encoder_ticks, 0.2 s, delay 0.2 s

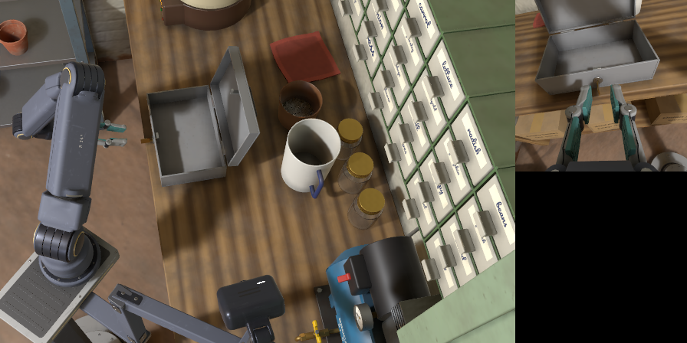R joints -19 52 44 128 -86 98 0, 425 116 975, 63 -65 -43, -75 -66 -10, 25. Camera -86 -481 2393, 40 17 -90, 55 -83 9
1832,2634,2551,3509,1074,3167,2051,25

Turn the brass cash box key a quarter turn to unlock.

1729,2729,2426,3462,1027,3164,2048,25
